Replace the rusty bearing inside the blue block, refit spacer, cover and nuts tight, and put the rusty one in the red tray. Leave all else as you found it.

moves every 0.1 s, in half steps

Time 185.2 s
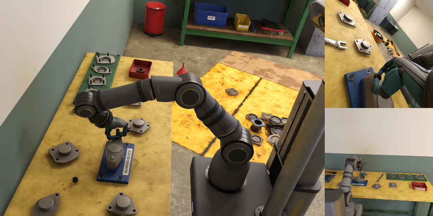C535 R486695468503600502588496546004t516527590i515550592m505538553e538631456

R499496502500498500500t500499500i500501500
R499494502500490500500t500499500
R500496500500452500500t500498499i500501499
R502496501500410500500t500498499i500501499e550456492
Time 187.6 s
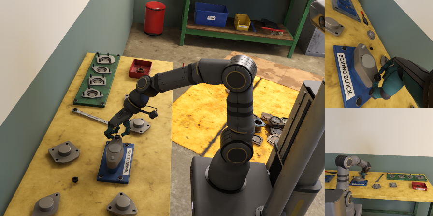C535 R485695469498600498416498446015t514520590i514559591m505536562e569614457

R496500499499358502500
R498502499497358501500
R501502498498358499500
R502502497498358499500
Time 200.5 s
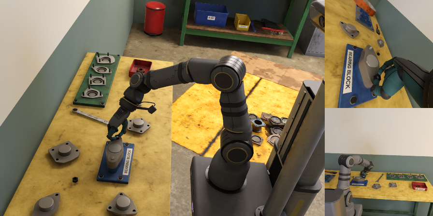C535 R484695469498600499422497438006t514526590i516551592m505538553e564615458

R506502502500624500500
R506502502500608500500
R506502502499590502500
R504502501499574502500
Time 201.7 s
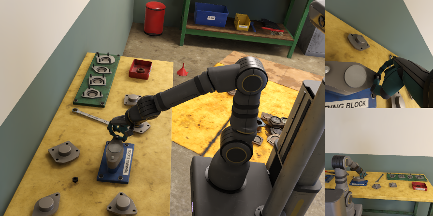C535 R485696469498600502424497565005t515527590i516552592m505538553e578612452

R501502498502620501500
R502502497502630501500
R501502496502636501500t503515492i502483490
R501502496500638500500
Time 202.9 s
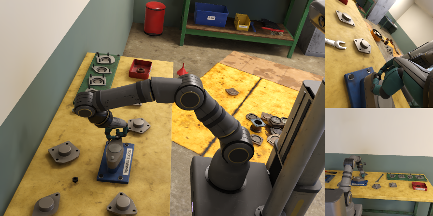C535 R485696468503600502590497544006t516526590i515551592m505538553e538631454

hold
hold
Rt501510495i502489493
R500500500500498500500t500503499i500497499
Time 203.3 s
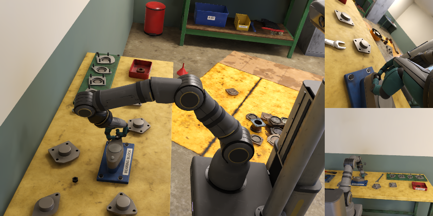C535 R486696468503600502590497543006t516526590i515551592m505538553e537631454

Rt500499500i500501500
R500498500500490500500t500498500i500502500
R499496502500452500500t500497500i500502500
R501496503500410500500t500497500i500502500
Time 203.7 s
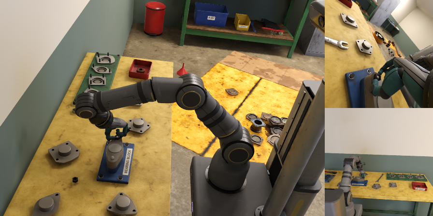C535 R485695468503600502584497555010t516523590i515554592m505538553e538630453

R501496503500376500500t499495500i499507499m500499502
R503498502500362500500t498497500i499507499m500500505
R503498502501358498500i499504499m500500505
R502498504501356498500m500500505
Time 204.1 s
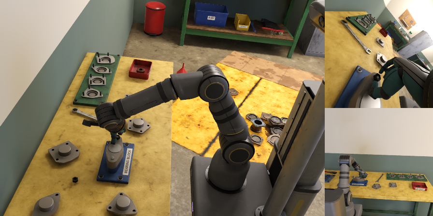C535 R486695468501600503522497597016t515520590i514560591m505537558e552620451

R501498503500356500500i500499500m500499504
R501498503500358500500m500499504
R499500502500358500500
R501500503500362500500
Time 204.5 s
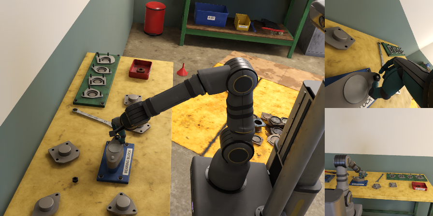C535 R486695469498600503444497583015t514520590i514559591m505536562e570613452

R499500502500378500500
R499500502499396502500
R496498502499414502500
R496498502499426502500
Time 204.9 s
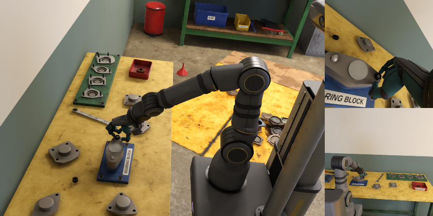C535 R486695469498600501407497538015t514520590i514559591m505536562e580612452

R495498504502434501500
R496498502502434501500
R496500502500434500500
R496498499500426500500
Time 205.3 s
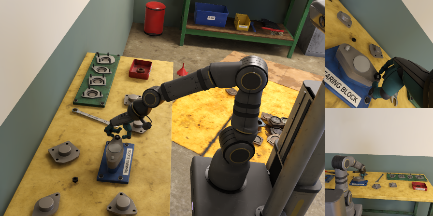C535 R486695469498600500400498502015t514520590i514559591m505536562e580612454

R494498498499408502500
R494498498499390502500
R493496500498372503500
R494498498498362503500
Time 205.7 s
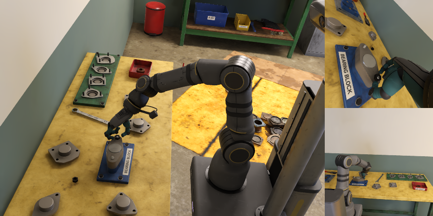C535 R485695469498600499418498443015t514520590i514559591m505536562e570613455

R496498499499358502500
R498500496497356501500
R499502497498358499500
R501502498498358499500
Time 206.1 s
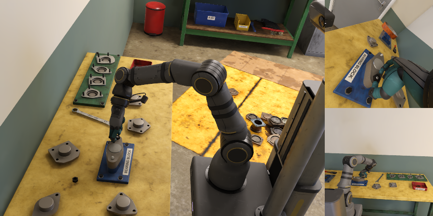C535 R484695468499600497485497401015t514520590i514559591m505536562e551621459

R501502498498358499500
R501502498498358499500
R501502498498358499500
R501502498500368500500
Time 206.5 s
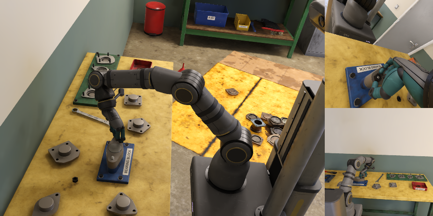C535 R485696468502600497561497421015t514520590i514559591m505536562e538632462

R501500498500408500500
R501500498500452500500
hold
R500500500
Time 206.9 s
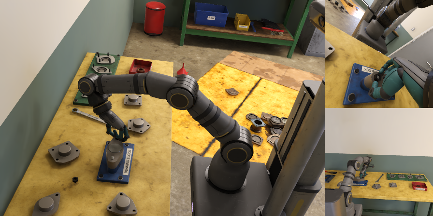C535 R485696468503600498582497443015t514520590i514559591m505536562e534636460

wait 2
Rt500505500i501495500
hold
Ri500495500
Ri500495500
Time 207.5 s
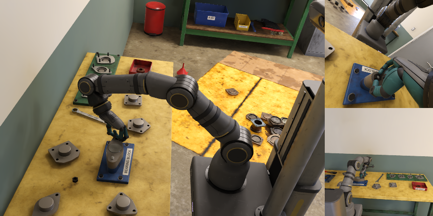C535 R485696468503600498582497443009t515524590i515554591m505536562e534636460

Rt500501500i500495500
Rt500498500i501495500
Rt500502499i501497498
Rt501509496i502492495m500500498
Rt502515493i503486491m500500497
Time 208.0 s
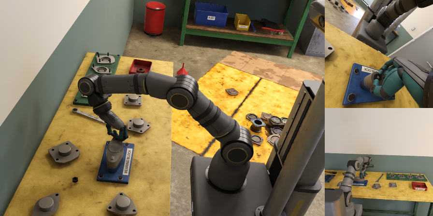C535 R485696468502600498582497443006t515525590i515551591m505536562e534636460

hold
R499498502500526500500t501515493i503484491m500500497
R498498503500568500500m500500497
R498498503500608500500
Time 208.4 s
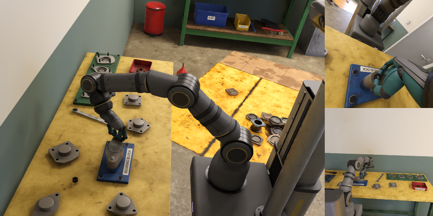C535 R485696468502600498569497428005t515526590i516551591m505536558e535635461

R498500503500630500500t502515492m500500497
R499500504500636500500
R499500504500638500500
R501500506500640500500m500500498
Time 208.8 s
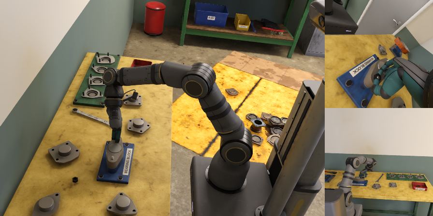C535 R484696468500600497510497401005t515526590i516550591m505536555e545626463

R501500506500640500500
R502500504500640500500
R504500505498638499500m500501499
R505500503498636499500
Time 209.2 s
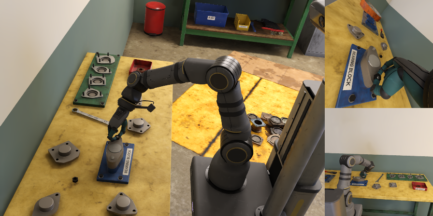C535 R484696469497600498430497429005t515526590i516550591m505537553e561616458

R505500503498632499500
R506500502500618500500
R506500502500600500500
R506500499500582500500
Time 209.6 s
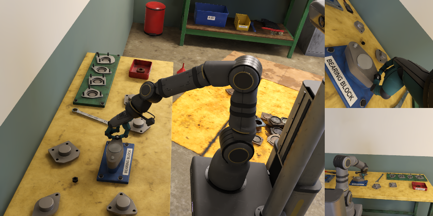C535 R485696469497600500402497481005t515527590i516551592m505537553e576612455

R506500499500568500500
R504500498500562500500
R504500498500558500500
R504500498500560500500
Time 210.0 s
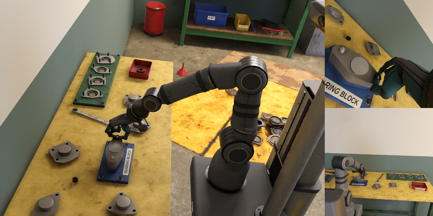C535 R485696469497600501402497522005t515527590i516551592m505537553e580612453

R504500498500560500500
R504500498500568500500
R501498498502576501500
R501498498502594501500
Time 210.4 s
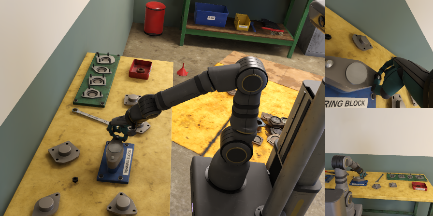C535 R485696469498600501415498552004t514528590i516551592m505537553e578612452

R501498498503612502500
R501498498503628502500t502515492i503483490
R501498496503636502500
R501498496502638501500
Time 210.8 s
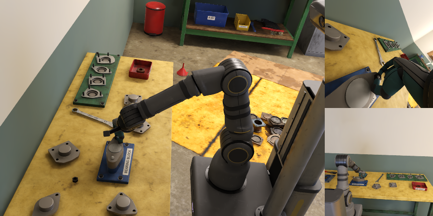C535 R486696469499600503465497594004t514527590i515550592m505537553e567614452

R501498496502638501500
R499498497500638500500
R499498497501638498500
R499500497501638498500
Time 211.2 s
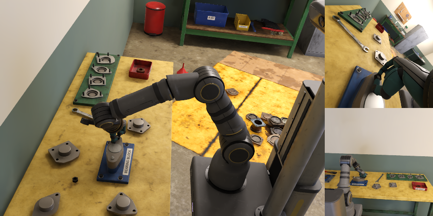C535 R486696468501600503551497586004t514527590i515550592m505537553e549622451

R499500497501638498500
R499500497500610500500
R498498499500568500500
hold
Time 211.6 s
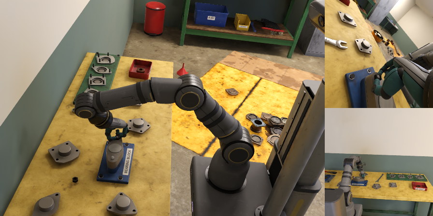C535 R485696468503600502589496544004t513527590i515550592m505537553e538631453

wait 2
Ri503484491
Rt502507497i502492496
R500496500500498500500t500499500i500499500
R500496500500496500500i499501500
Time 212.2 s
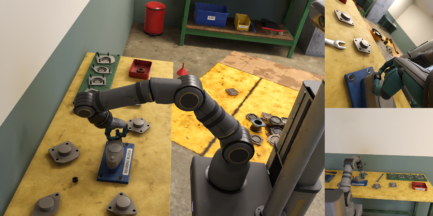C535 R485696468503600502590496543006t514526590i516551592m505537553e537631453

R500496500500488500500t499499500i499501500
R500496500498452499500t500498499i500501499
R502496501498410499500t500497499i500502499e548456493
R503496502500376500500t500493500i499507499m500499504
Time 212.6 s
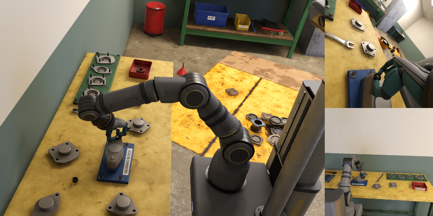C535 R485696468503600502573497568010t513523590i515554592m505537553e540629452

R502496504500362500500t500495501i499507499m500499506
R502498504500358500500t500498501i499504500m500499506
R501498503500356500500t501500500m500500505
R501498503500356500500i500499500
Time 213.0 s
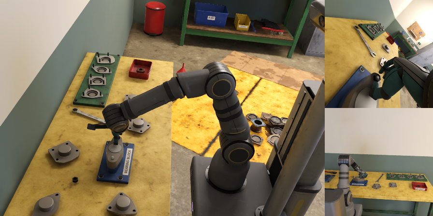C535 R486695469500600503512497599016t513520591i514560592m505536560e556618451

R501500503500358500500m500500502
R501500503500358500500
R501500503500362500500m500500501
R499500502500376500500
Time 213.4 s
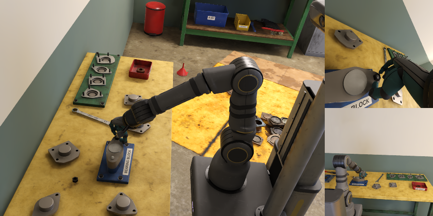C535 R486696469499600502429497570015t514520590i514559591m505536562e574612452

R497500501499396502500
R496498502499414502500
R496498502499426502500
R496496502502434501500
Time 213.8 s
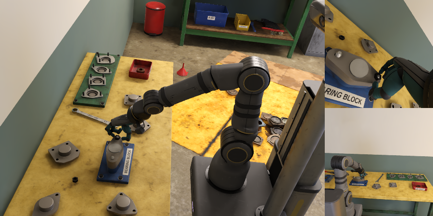C535 R486696469498600500404498528015t514520590i514559591m505536562e580611453

R496498502502436501500
R496498502502434501500
R496500499500426500500
R496498499499408502500
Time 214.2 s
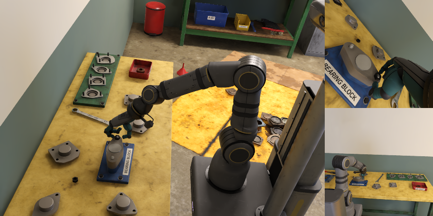C535 R486696469498600500400498490015t514520590i514559591m505536562e579612454

R494498498499390502500
R493496500498374503500
R491498499498364503500
R494498498497358501500
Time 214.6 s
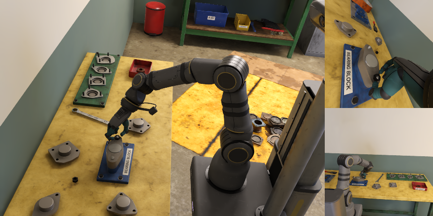C535 R485695469498600499423497436015t514520590i514559591m505536562e566614457

R497500498498356499500
R501502498498356499500
R502502497498356499500e399570520
R502502497498358499500
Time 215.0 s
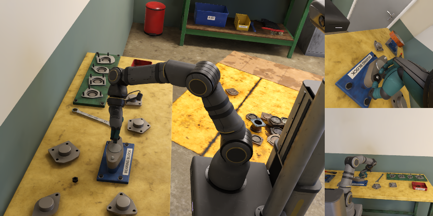C535 R484696468500600497505497400015t514520590i514559591m505536562e548623461

R502502497498358499500
R501502498498358499500
R501502498498368499500
R501500498499408497500
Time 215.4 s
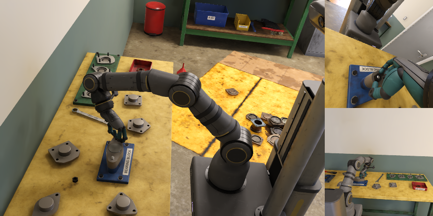C535 R485696468502600498575497433015t514520590i514559591m505536562e536634462

R500500500501452498500
hold
hold
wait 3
R500498500t500505500i500495500
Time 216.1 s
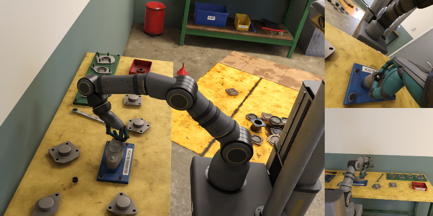C535 R485696468503600499582497443015t514520590i514559591m505536562e534637460

hold
Ri500495500
Ri501495500
Ri501495500
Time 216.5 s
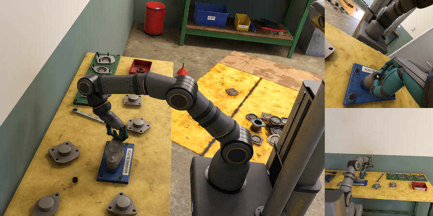C535 R485696468503600499582497443007t514525590i515552592m505536562e534636460

Rt500502500i500499500
hold
Rt501505498i501493497m500500499
Rt501510495i502487493m500500497
Rt502515492i504484490
R499500502499526502500m500500497
R499500502499568502500i504483490m500500497
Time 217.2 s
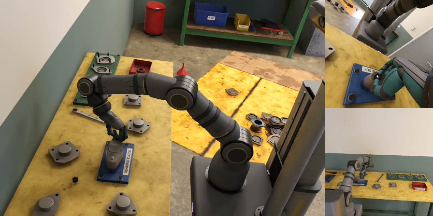C535 R485696468503600498581497442005t514526590i515551592m506536559e534636460

R498500503499608502500t502515492
R498500503500628500500m500500497
R499500504498636499500
R499500504498638499500
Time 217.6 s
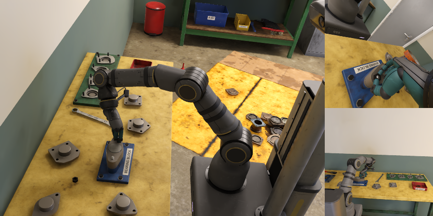C535 R484696468501600497539497408005t515526590i515551592m506536556e542629463

R501500506498638499500m500500498
R502500504500638500500
R502500504500638500500
R503500502500638500500m500501499
